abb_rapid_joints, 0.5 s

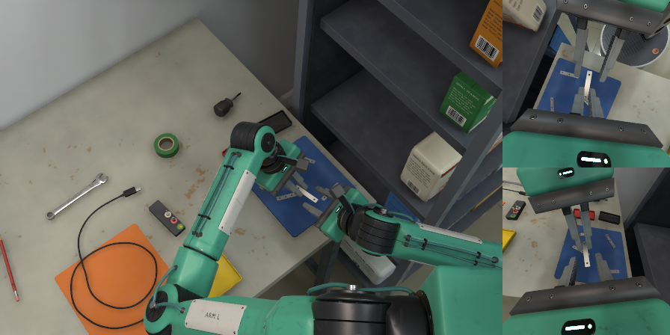R joints 32 -4 -78 92 -6 -61 -152, 467 275 89, 60 54 -59, 78 -57 26, 36. L joints 14 45 -17 103 76 -92 76, 493 311 88, -6 -49 -87, -80 55 -25, 9. Torso joints 734. Camera -99 355 1279, 47 5 -88, 6 -100 -2
T_ROB_R: MoveAbsJ [31.9,-4.1,-78.0,91.7,-6.2,-60.5,-151.8], vmax, fine, tool0;
T_ROB_R: g_MoveTo 36.0;
T_ROB_L: MoveAbsJ [13.6,44.9,-16.7,102.5,76.3,-92.1,76.2], vmax, fine, tool0;
T_ROB_L: g_MoveTo 9.0;
Set_torso [733.8];

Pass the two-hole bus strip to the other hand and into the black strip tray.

T_ROB_R: MoveAbsJ [30.8,-1.3,-78.9,100.6,-6.8,-66.5,-151.6], vmax, fine, tool0;
T_ROB_L: MoveAbsJ [14.3,44.3,-16.2,100.8,75.7,-91.5,79.0], vmax, fine, tool0;
T_ROB_L: g_MoveTo 0.0;
